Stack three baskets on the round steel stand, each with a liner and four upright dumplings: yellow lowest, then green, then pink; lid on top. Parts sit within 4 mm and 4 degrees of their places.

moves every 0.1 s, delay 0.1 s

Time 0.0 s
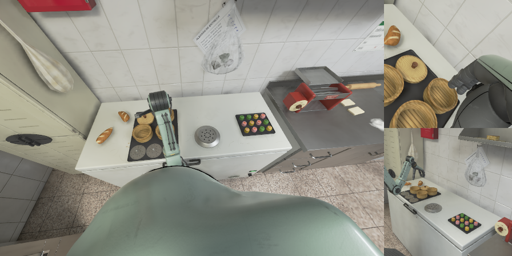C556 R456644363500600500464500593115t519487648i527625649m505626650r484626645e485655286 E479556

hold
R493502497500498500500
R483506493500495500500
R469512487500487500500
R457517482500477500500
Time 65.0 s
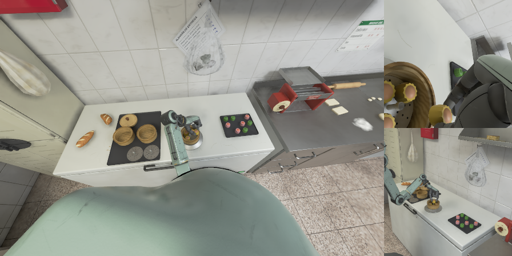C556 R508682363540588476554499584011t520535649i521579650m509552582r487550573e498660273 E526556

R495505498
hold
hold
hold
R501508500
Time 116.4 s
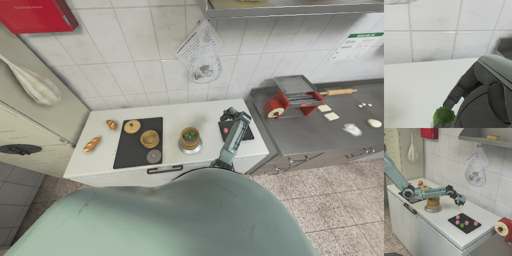C556 R561694402458589519540499591013t521534649i521578650m508553581r487550572e534651288 E526556

R451493472499466501500
R451494472499466501500t500504499i500496499
R450494472499466502500
R450494472499466502500
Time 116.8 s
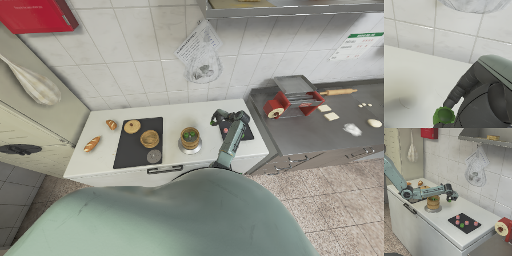C556 R536691387455589494486500599012t521534649i521578650m508553581r487550572e531652286 E526556

R450493472500466501500
R450493472499467501500
R449494471499467501500
R449494471499467501500
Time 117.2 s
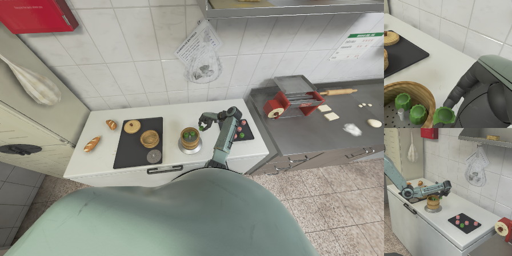C556 R515688373464589473440500580012t521534648i521578650m508553581r487550572e526652288 E526556

R451496471499471501500
R455500474499478501500
R467507481499487501500
R481512488
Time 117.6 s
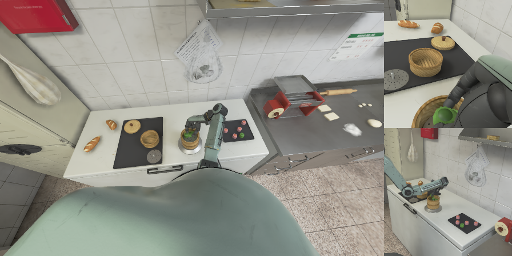C556 R498688363474589462418500557012t521534648i521578650m508553581r487550572e521653289 E526556

R492510494
hold
hold
Rt499503499
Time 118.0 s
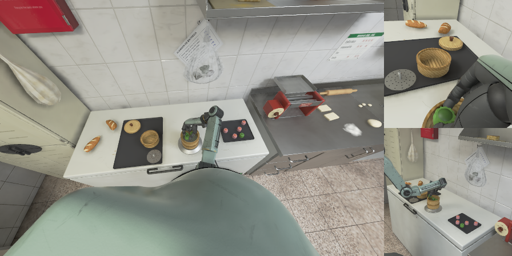C556 R495691361474589461417500555012t521534648i521578650m508553581r487550572e518654287 E526556

R500501500
R500508501
R500517501500499500500
R500524501
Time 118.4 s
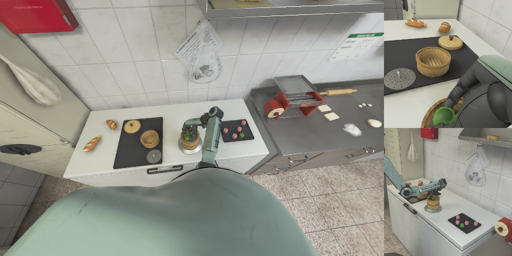C556 R495694361474589461417500555012t520534648i521578650m508553581r487550572e518654287 E526556

R500526501
R500522500
R500514499
R501507499
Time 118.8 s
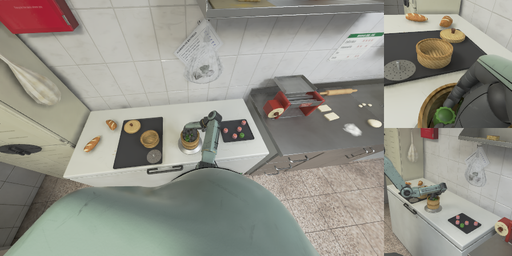C556 R495704361475588461416500554012t520534648i521578650m508553581r487550572e518654287 E526556

hold
hold
hold
Ri500497500
Rt500501500i500499500
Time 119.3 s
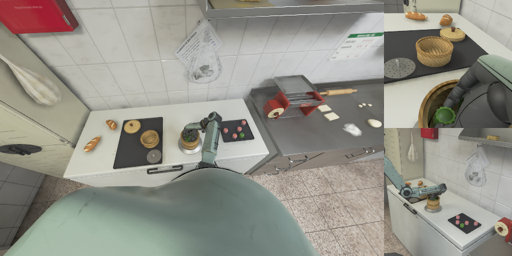C556 R495705361475589461416500555012t520534648i521578650m508553581r487550572e518654287 E526556

Rt500499500i500501500
hold
Rt500499500i500501500
Rt500499500i500501500
Rt500497500i499503500
Rt500496500i499504500
hold
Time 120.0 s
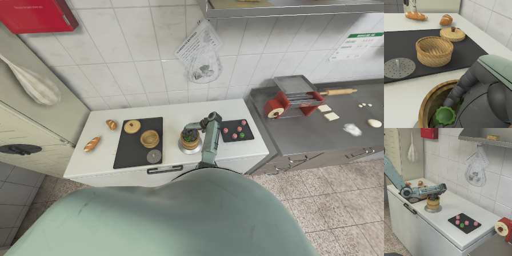C556 R495705361475589461416500555017t520531648i520581650m508553581r487550572e518654287 E526556

Rt500497500i500502500m500500503r500499503
Ri500501500r500499505
Ri500501500r500499506
R500499500m500500503
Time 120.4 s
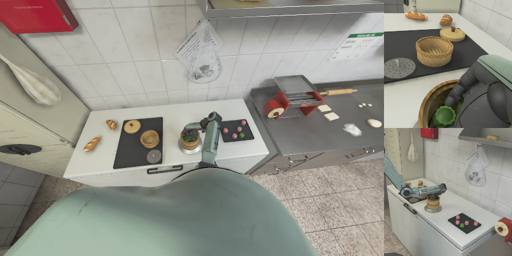C556 R495705361475589461416500555022t519528648i520584650m508553583r487548576e518654287 E526556

R500493500r500500503
R500484501m500500503
R501472501500501500500m500500503
R506463501501502500500
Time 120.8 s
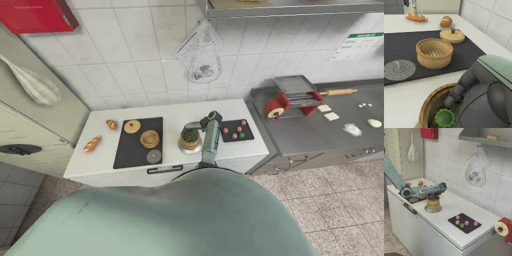C556 R495700361475589461416500555022t519528648i520585650m508553586r487548579e518654287 E526556

R521467503504508497500m500500503
R538477506506515495500
R551491507508522492500
R558502508510527488500
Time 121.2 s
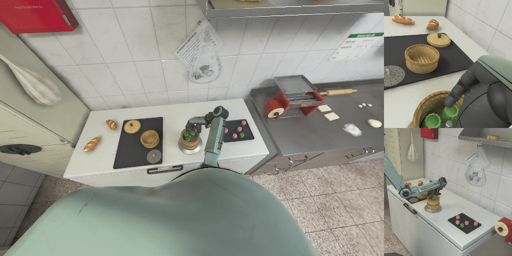C556 R507688364474593472427500568022t519528648i520585650m508552589r487548580e522657281 E526556

R560510509510529486500
R559513510509529484500
R558515511507530483500
R558516512506530482500
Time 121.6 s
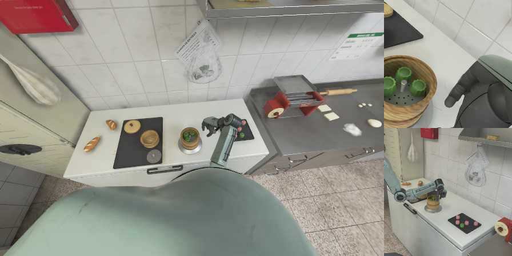C556 R534692369488599495463501593022t519528648i520585650m508552589r487548580e522661270 E526556

R559516512504529481500
R558516512501529481500
R556515513499529481500
R554514514498528482500
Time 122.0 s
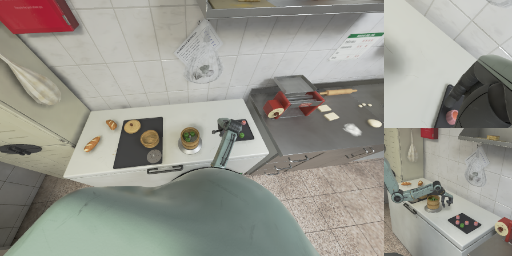C556 R557698373509600499502501600022t519528648i520585650m508552589r487548580e521661269 E526556

R550514514497526483500
R547513513496524484500
R544512512495521486500
R540511511495517489500
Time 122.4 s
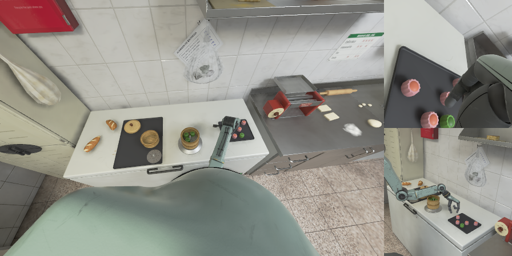C556 R581704378529595485542501591022t519528648i520585650m508552589r487548580e523658278 E526556

R537511510496513492500
R534512509497510493500
R526515506498506496500
R516515504
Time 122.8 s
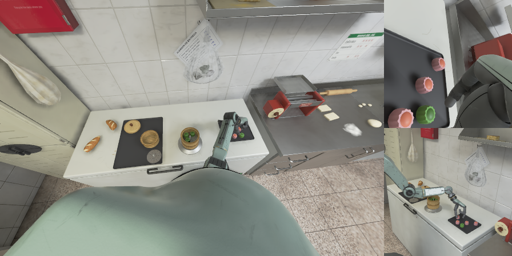C556 R599709382536589471561501579022t519528648i520585650m508552589r487548580e531648294 E526556

R507509501
R502503500
hold
hold
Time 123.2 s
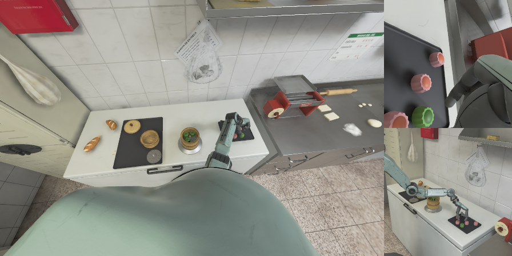C556 R602713383536589471562501578022t519528648i520585650m508552589r487548580e532646296 E526556

R503513501500500499500t500497501i500502500
R507525501
R506527500500500499500t500498500
R503523500
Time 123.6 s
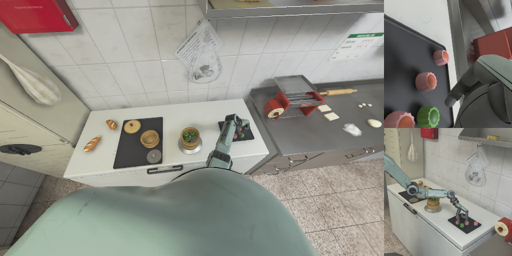C556 R604719383537588471562500578025t519525649i520587650m508552590r487548580e534644299 E526556

R500514500
hold
hold
hold
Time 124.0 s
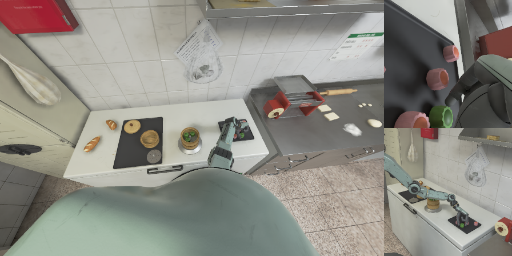C556 R605724383537588471562500578025t519525649i520587650m508552590r487548580e534643300 E526556

Rt500502500i499498500
Rt500505500i500495500
Ri500495500
Rt500504500i501494500
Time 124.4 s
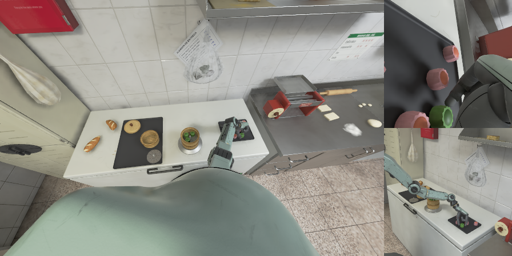C556 R604724383537588471562500578020t519529648i520583650m508552590r487548580e534643300 E526556

Rt500504500i501494500
Ri501494500
Rt500499500i500499500
Rt500503499i500496499m500500499r500500499
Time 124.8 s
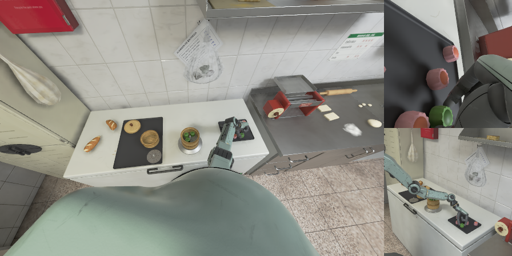C556 R605724383537588471562500578016t519531649i521579651m508552590r487548580e534643300 E526556

R500499499m500500496r500500497
R500493500t500506499i500495499r500500496
R499486500m500500496
R493477499m500500496r500500497
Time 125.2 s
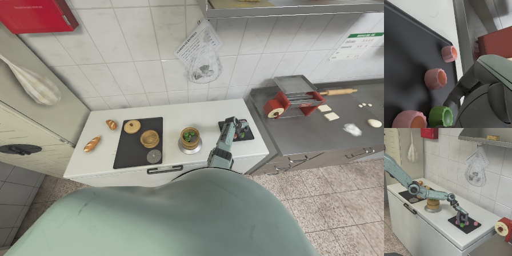C556 R604722383537588471562500578015t519531648i520578650m508553586r487548576e534643299 E526556

R487471497500499500500m500500496r500501497
R479469496
R467472493500499500500
R456475491
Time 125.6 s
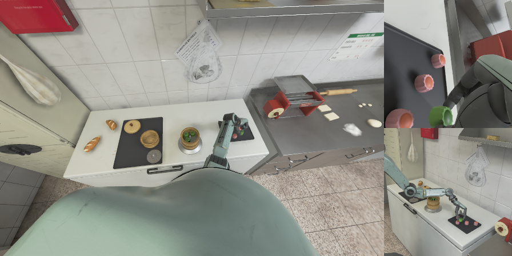C556 R595708381538588472561499579014t519532648i520578650m508553582r487549573e527651291 E526556

R448480489499499500500
R442483489499499500500
R439485488499499500500
R439486488499499500500
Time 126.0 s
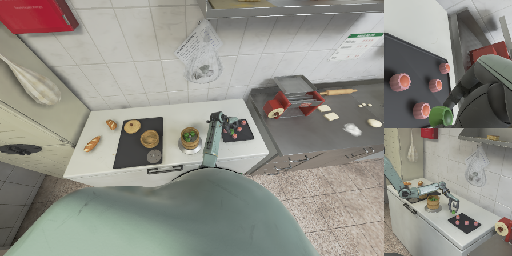C556 R570700376539588473559499581014t519532648i520578650m508553582r487549573e516657281 E526556

R439487487499499500500
R439487487499499500500
R439487488499498500500
R439487488
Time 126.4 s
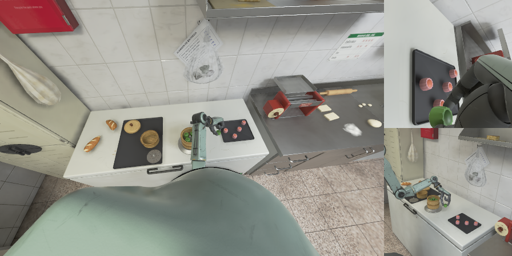C556 R547695372540588475557498582013t519533648i520577650m508553582r487549573e509660275 E526556

R438487488499499501500
R439487488499499501500
R441489489499499501500
R447493490
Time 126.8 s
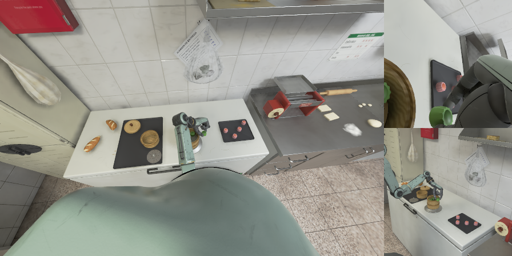C556 R520689366540588475555498584013t519533648i520577650m508553582r487549573e502661272 E526556

R461502493
R477510496499500500500
R490508499
R497503500
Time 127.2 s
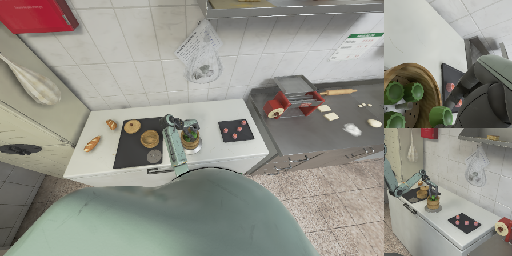C556 R505691363540588475555499584013t519533648i520577650m508553582r487549573e497661272 E526556

hold
hold
R500508500
R500518500
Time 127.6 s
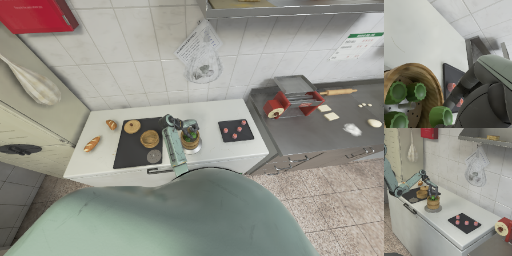C556 R505691363540588475555499584013t519533648i520577650m508553582r487549573e496661272 E526556

R501525499
R501526499
R500522499
R500515500
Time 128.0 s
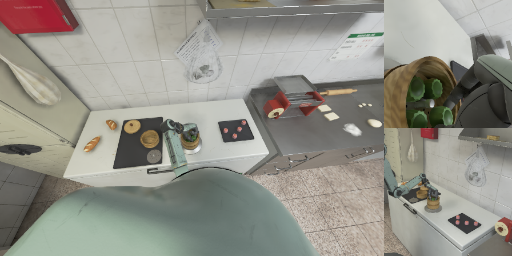C556 R505703363540588474555499584013t519533648i520577650m508553582r487549573e497661270 E526556

R500507500
hold
Rt502504500i501496499m500500499r500501499
hold
Rt501503499i500497499
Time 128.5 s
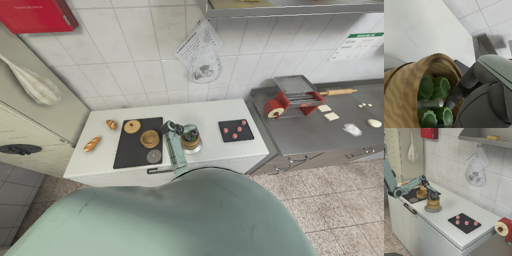C556 R505705363540588475555499584013t519533648i521577650m508553582r487550573e497661269 E526556

Rt500501500i500499500m500500501r500499500
Rt499499500i499501500m500500501r500499501
Ri500501500
Rt500499500i500501500
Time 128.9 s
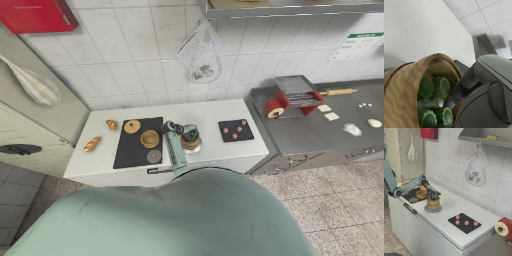C556 R505705363540588475555499584014t519532649i520578650m508553582r487549573e497661269 E526556

Rt500498500i500501500
Rt500496500i499503500
Rt500495500i499506500m500500502r500500502
Rm500499504r500499504
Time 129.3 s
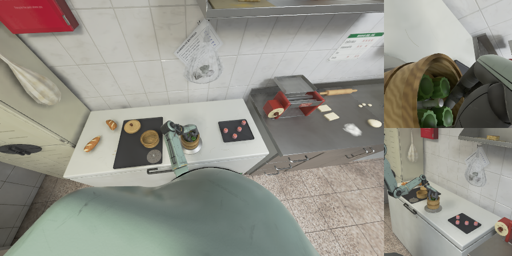C556 R505705363540588475555499584018t519529649i520580650m508553582r487549573e497661269 E526556

Rm500499504r500499505
Rt501500500m500499504r500499504
Rm500500503
R500499500r500500502
R500494500m499501502
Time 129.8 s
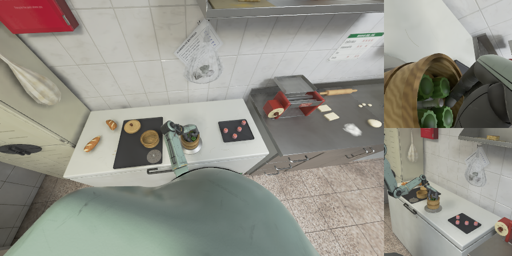C556 R505705363540588475555499584022t520527649i520585650m508551588r487548579e497661269 E526556

R500487500
R499476500
R496468501
R485471502501498502500
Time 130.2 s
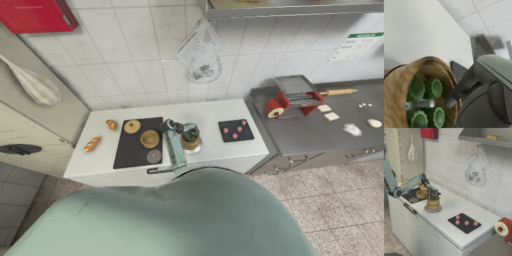C556 R505699363540588475555499584023t520527649i520585650m508552589r487548580e497661270 E526556

R471479502502496504500
R456490503503493506500
R446500504504490508500
R443506504504489509500
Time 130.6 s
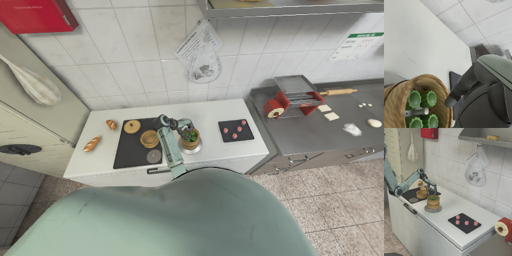C556 R492690365536591480549499587023t520527649i520585650m508552589r487548580e493660272 E526556

R443509504503489510500
R444510505503489511500
R443510505503488511500
R443510505503488512500
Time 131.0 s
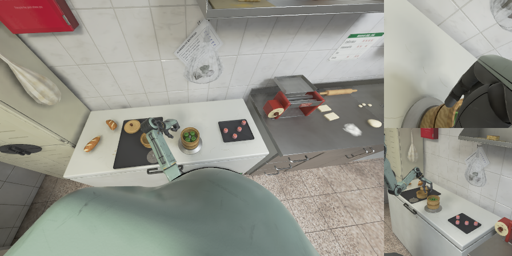C556 R467693367526596491534500594023t520527649i520585650m508552589r487548580e489660271 E526556

R443510505503489512500
R444510505502489512500
R444510506502489511500
R447510506502491510500
